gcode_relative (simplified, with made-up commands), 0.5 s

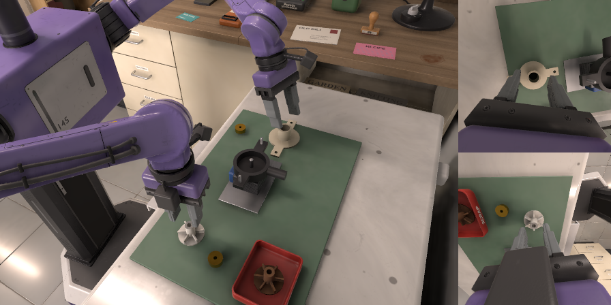R 485 -174 75, 0 0 -100, -100 -4 0, 34. L 592 146 79, 31 -15 -94, -43 -90 0, 54. Camera 704 -459 582, -28 64 -71, 94 35 -5

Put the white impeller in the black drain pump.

T1 G91 G1 X1.3 Y-0.1 Z-28.3
T2 G91 G1 X0.8 Y-0.8 Z-36.2 A0.2 B0.0 C-0.4 S48.3
